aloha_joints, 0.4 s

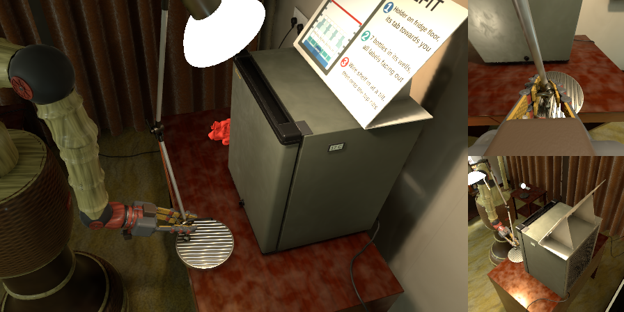R joints 33 32 44 108 -38 -65 -4, 581 -167 853, 88 10 -47, 12 -99 1, 26. Torso joints 266. Base. Camera 561 -840 1780, 15 71 -69, 98 -17 5
[0.568, 0.563, 0.765, 1.878, -0.661, -1.137, -0.062, 0.20, 0.266, 0.000, 0.000, 0.000]

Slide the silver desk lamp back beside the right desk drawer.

[0.745, 0.636, 0.664, 1.781, -1.102, -1.055, 0.058, 0.00, 0.266, 0.000, 0.000, 0.000]
